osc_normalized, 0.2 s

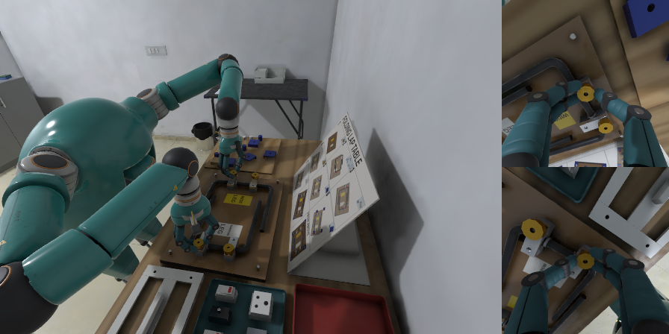R 417 -206 61, 0 0 -100, -82 -57 0, 17, tips 0 -19 145, 12 14 146, -12 16 147. L 426 114 62, 0 0 -100, 52 85 0, 18, tips 0 21 145, 12 -14 146, -12 -15 146. Base. Camera 647 -591 563, -18 82 -55, 98 19 -4

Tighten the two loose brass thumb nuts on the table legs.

[-0.001, 0.000, 0.005, -0.001, 0.000, -0.672, 0.96, 0.000, 0.000, 0.000, 0.000, 0.000, 0.000, 0.000, 0.000, 0.000, -0.001, -0.001, -0.005, 0.001, 0.000, -0.658, 0.96, 0.000, 0.000, 0.000, 0.000, 0.000, 0.000, 0.000, 0.000, 0.000, 0.000, 0.000, 0.000]
